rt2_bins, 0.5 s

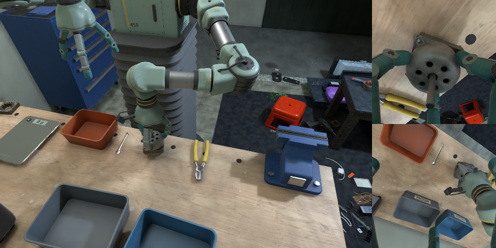R 453 -8 339, 0 0 -100, 0 100 0, 142, tips 0 -82 147, 71 41 147, -71 41 147. L 463 149 64, 5 0 -100, -35 -94 -2, 63, tips 0 38 146, 34 -21 146, -35 -21 146. Camera 947 426 655, -68 -22 -70, -28 96 -3

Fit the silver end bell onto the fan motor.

0 128 128 128 128 128 128 0 128 128 128 128 128 128 128 128 128 128 128 130 128 128 128 135 128 159 140 165 106 150 90 106 150
